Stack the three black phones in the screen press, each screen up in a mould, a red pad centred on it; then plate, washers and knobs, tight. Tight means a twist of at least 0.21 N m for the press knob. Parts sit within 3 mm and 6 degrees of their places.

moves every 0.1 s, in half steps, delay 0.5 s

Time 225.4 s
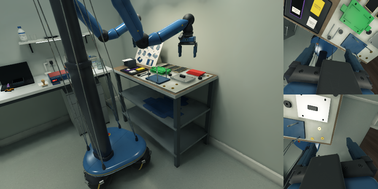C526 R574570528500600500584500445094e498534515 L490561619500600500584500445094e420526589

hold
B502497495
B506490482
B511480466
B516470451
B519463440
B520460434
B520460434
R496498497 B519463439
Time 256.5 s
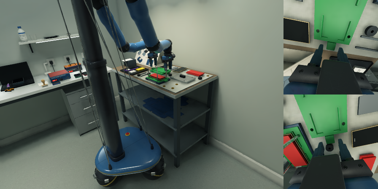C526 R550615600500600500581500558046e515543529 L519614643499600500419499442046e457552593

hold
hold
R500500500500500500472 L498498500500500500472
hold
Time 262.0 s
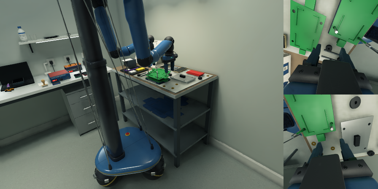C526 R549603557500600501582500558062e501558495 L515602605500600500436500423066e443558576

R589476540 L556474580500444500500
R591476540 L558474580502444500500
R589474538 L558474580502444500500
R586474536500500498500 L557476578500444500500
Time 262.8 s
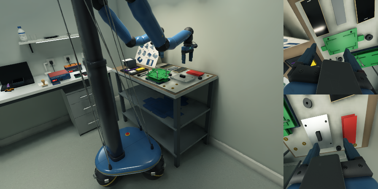C526 R589593575499600500582500558074e531541520 L541592641500600500517500401086e474542599

R506498501 L503500505500496498500
hold
R498498500
hold
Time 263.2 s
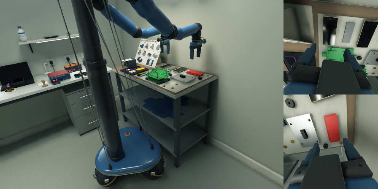C526 R606588582500600500582500558074e546524529 L552588656500600500552500415086e487526611

hold
hold
L500502500
hold
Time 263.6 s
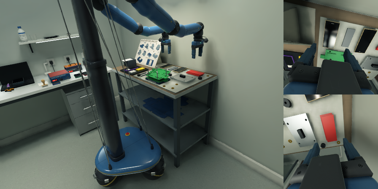C526 R609587583500600500582500558074e548520531 L554589659500600500558500419086e489521613

hold
hold
R500502500 L500502500
R500514500e500512500 L500512500e500514500
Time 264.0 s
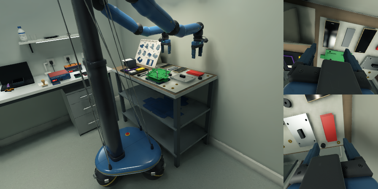C526 R609587583500600500582500558074e548520531 L554589659500600500558500418086e489522613

R500528500e500530500 L500528500e500532500
R500542500e500540500 L498542498e500542500
R500550500e502538502 L500550500e502538500
R500546500e502538502 L500546500e502536500
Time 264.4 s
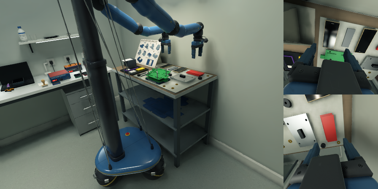C526 R609587583500600500582500558074e548520531 L554589659500600500558500418086e489521613

R500538500e500538500 L500538500e500538500
R500534500e500538500 L500536500e500540500
R498538500e500540500 L498540500e500540500
R498538500e500540500 L500538500e500540500
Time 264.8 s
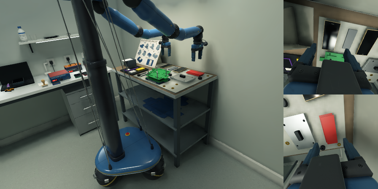C526 R609593583500600500582500558074e548525531 L554595658500600500558500418086e489527613

R500538500e500540500 L500536500e500540500
R500538500e500540500 L500538500e500540500
R500536500e500540500 L500538500e500540500
R498528500e498542500 L500528500e498542498
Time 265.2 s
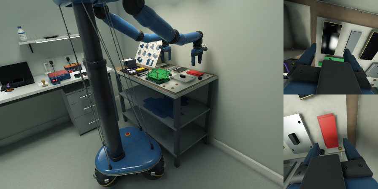C526 R609604583500600500582500558074e548534531 L554606659500600500558500418086e489535613

R500514500e498528500 L500512500e498530498
L498502498
hold
hold
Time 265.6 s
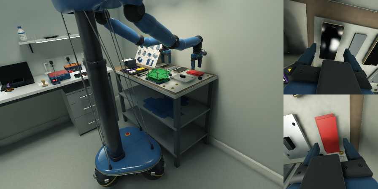C526 R609613583500600500582500558074e548543531 L554615659500600500558500418086e489544613

hold
R496512499 L498514502
R492524501500498500500 L495526503
R492530501 L496530501
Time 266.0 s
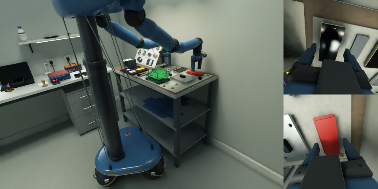C526 R609615583500600500582500558074e548549531 L554617659500600500558500418086e489550613

R498526502 L498526500
R500514500 L498514500
hold
L500500500
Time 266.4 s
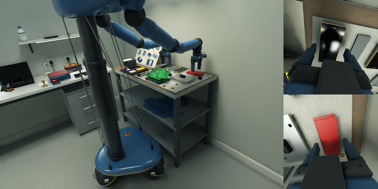C526 R608617583500600500582500558074e548549531 L554620659500600500558500418086e489550613

R500500500500500500471 L500500498500500500471
hold
hold
hold
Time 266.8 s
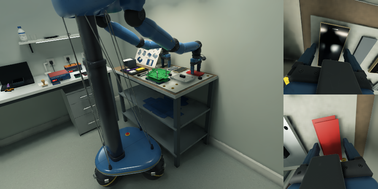C526 R608622583500600500581500558074e548548532 L553624659500600500558500418086e489549613

hold
R498500498
hold
hold
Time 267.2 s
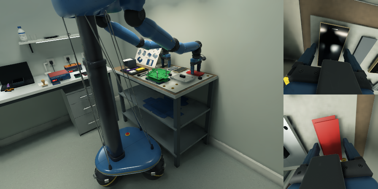C526 R608622583500600500581500558069e548548532 L554624659500600500558500418086e490549613

hold
R500496500 L498496500
R500486500e500484500 L498486500e500486500
R500470500e500468500 L500470500e502466500
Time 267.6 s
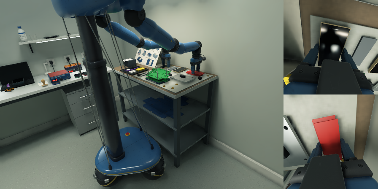C526 R608622583500600500581500558057e548548532 L554624659500600500558500418069e490549613

R500454500e500458500 L500454500e502458500
R498446498e498462500 L498444500e498462498
R498448500e498462498 L498446500e498462498
R498454500e498460500 L498452500e500460500
R500458500e500458500 L500458498e500458500
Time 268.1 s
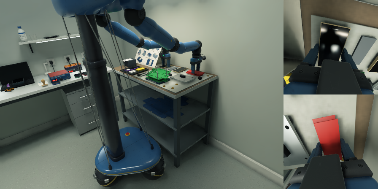C526 R608620583500600500581500558057e548547531 L553622659500600500558500418069e489548613

R500458500e500458500 L500458500e500458500
R500458500e500458500 L500458500e500460500
R498460500e500460500 L500460500e500460500
R498460498e500460500 L498460498e500460500
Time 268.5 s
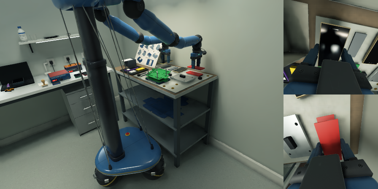C526 R608609583500600500581500558057e548539531 L553611659500600500558500418069e489539613

R498464498e500456500 L498464498e502456500
R500474500e504458503 L500474500e504458503
R500488500e502478502 L500488500e504476503
L500496500
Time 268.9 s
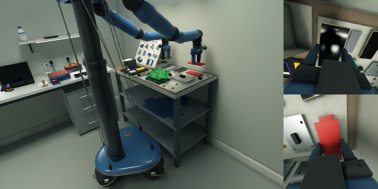C526 R608600583500600500581500558057e548529531 L553602659500600500558500418069e489530613

hold
hold
hold
R474496498 L492492476500512500500
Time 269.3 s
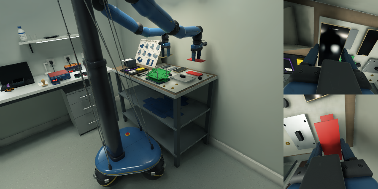C526 R608593583500600500581500558057e548520532 L553596659500600500558500418069e490521613

R448498498 L482488449500526500500
R422500496 L472488423500538500500
R406496495 L466482408500546500500
R400498495 L463482401500552500500
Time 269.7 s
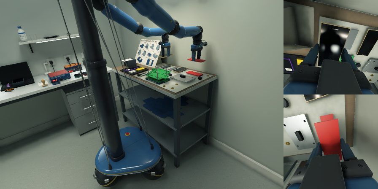C526 R608593583500600500581500558057e548520531 L554596659500600500558500418069e490520613

R405500497 L465482401500552500500
R425500499 L467484402500552502500
R450500498 L467484402500552502500
R476500498 L466484404498550500500
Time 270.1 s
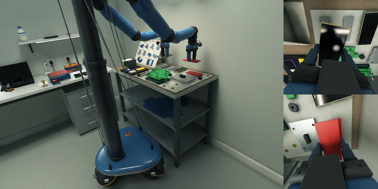C526 R595593583500600500581499558057e539531528 L549594647500600500538500408069e483532605

L466486404498550500500
L468492406500550502500
L469500410500548502500
R500498500 L470508408500548500500
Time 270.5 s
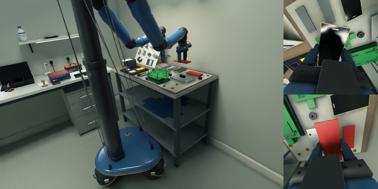C526 R577593582501600500581499558057e526543522 L541590625500600500500500400069e472545592

L468514406498548500500
L468514406498548500500
L469512410500548500500
L475510429500538500500
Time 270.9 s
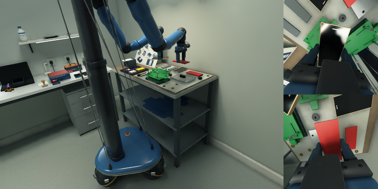C526 R575593582500600500581500558057e524544521 L534588604500600500463500407069e462552582

L483514453498524502500
L490534472498514502500
L496554485500508500500
L497562491
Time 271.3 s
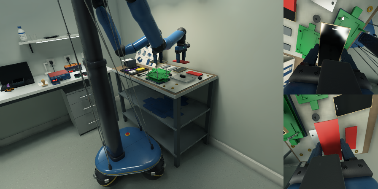C526 R575593582500600500581500558057e524544521 L527591584500600500432500427069e452556574

L497562493500502498500
L497554495
L499542496500502500500
L500524498500502500500
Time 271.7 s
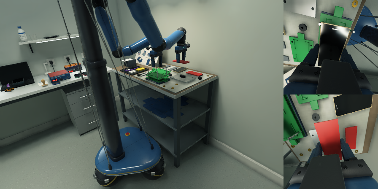C526 R575593582500600500581500558057e524544521 L523597574499600500420499440069e447558571

hold
L498498500
hold
hold
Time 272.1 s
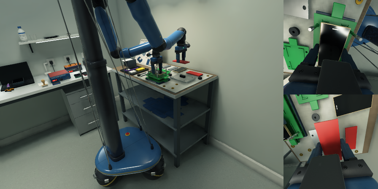C526 R575593582500600500581500558057e524544521 L523610573500600500419500441069e443558571

hold
hold
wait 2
L500502500
L500510502
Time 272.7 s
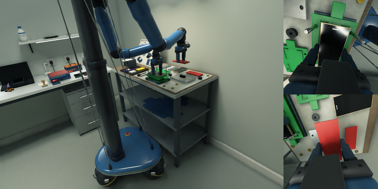C526 R575593582500600500581500558057e524544521 L523612573500600500419500442069e443558570

L500514502
L500514500500500500511
L500508500
hold
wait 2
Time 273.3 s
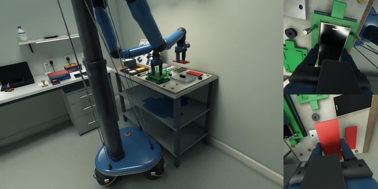C526 R575593582500600500581500558057e524544521 L523614573500600500419500442069e443558570

hold
hold
hold
hold
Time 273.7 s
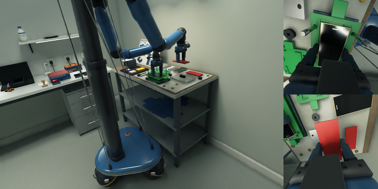C526 R575593582500600500581500558057e524544521 L523615573500600500419500442080e443558571

L500474502
L501448508500500500466
L500428524
R496498499 L497420542
R472496496 L495430560
R447494492 L494450576
R419490485 L494474588
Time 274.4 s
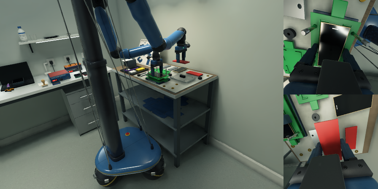C526 R575593582500600500581500558057e524544521 L523613574500600500419500442080e443558571

R401488483 L493494596
R394490481 L493516598
R394494481 L495532594
R394498481 L496542592
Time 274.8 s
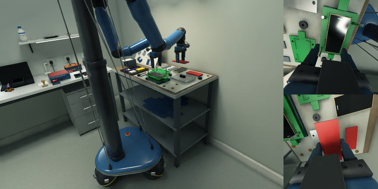C526 R573593582500600500581500558057e522545520 L522598582500600500419500442060e445558572

R394502481 L496548590
R405512483 L494550588
R423530486 L494550588
R451558490 L495548586
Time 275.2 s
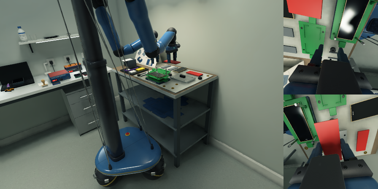C526 R553591579501600501581499558057e511552513 L521596603500600499419499442046e449557577

R472580496 L498546581
R486574498 L498536562
R494552499 L499526542
R498526498 L499514520
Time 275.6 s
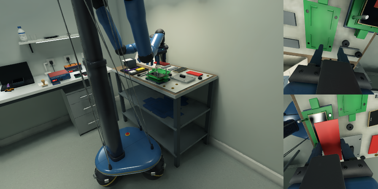C526 R530592575501600500581499558057e500556504 L520606623500600499419499442046e452555583

R498506498 L499502506
R498498500500502500500
hold
hold
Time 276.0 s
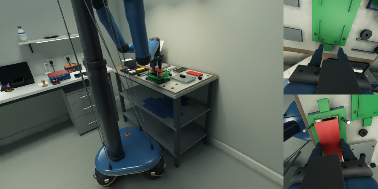C526 R523606574500600500581500558057e497558499 L519615640500600499419499442046e456552591

hold
hold
R500506500
R500512500
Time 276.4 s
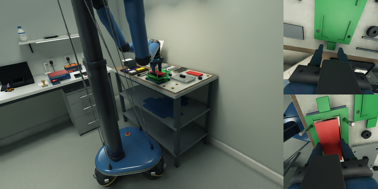C526 R522610574500600500582500558057e497558498 L519617643500600500419500442046e457552593

R500514500
R500512500500500500511 L500500500
R500508500
hold
